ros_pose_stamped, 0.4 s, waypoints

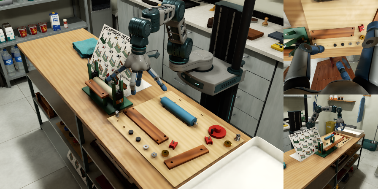R 637 154 224, 12 3 -99, 75 65 11, 59, tips 0 -39 157, 124 0 137, 0 39 158, -124 0 138. Base. Camera 1209 986 875, -48 -67 -56, -81 59 0
pose: {position: {x: 0.6373, y: 0.1541, z: 0.2243}, orientation: {x: 0.416, y: 0.907, z: 0.039, w: 0.047}}
gripper: {position: 0.0593}
thumb: {thumb_x: 0.0000, thumb_y: -0.0393, thumb_z: 0.1574}
index: {index_x: 0.1244, index_y: 0.0000, index_z: 0.1374}
middle: {middle_x: 0.0000, middle_y: 0.0390, middle_z: 0.1578}
ring: {ring_x: -0.1241, ring_y: 0.0000, ring_z: 0.1376}
base: {forward: 0.0000, left: 0.0000, turn_left: 0.000}

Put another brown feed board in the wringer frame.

pose: {position: {x: 0.6140, y: 0.2962, z: 0.1778}, orientation: {x: 0.250, y: 0.968, z: 0.024, w: 0.023}}
thumb: {thumb_x: 0.0000, thumb_y: -0.0393, thumb_z: 0.1578}
index: {index_x: 0.1243, index_y: 0.0000, index_z: 0.1375}
middle: {middle_x: 0.0000, middle_y: 0.0389, middle_z: 0.1579}
ring: {ring_x: -0.1240, ring_y: 0.0000, ring_z: 0.1376}
